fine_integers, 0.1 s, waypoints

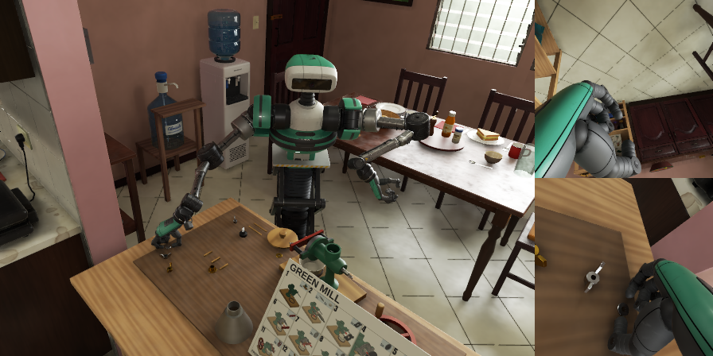R 574 -552 4, -1 0 -100, 21 -98 0, 16, tips 17 25 106, 17 69 107, 6 44 74, -10 40 66, -22 39 59. L 394 374 180, 18 98 0, -15 3 99, 18, tips 17 -24 107, 17 -70 108, 6 -44 74, -9 -40 66, -21 -39 60. Base. Camera 1699 -208 1026, -85 2 -52, 0 100 4
57371,-55212,425,31202,3331,-160,1567,1677,2545,10601,1703,6869,10749,590,4354,7429,-1021,3994,6613,-2159,3850,5919,39372,37352,18027,314,20629,20403,1830,1739,-2362,10656,1681,-6989,10808,618,-4394,7399,-948,-3980,6575,-2131,-3879,5993,0,0,0

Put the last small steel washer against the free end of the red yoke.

57366,-55194,316,31239,3388,-232,1636,1680,2538,10602,1703,6773,10847,570,4360,7422,-1026,3986,6613,-2132,3855,5923,39421,37360,17985,315,20628,20406,1760,1737,-2355,10655,1662,-6987,10801,619,-4362,7314,-952,-3977,6567,-2114,-3872,5996,-5,0,12
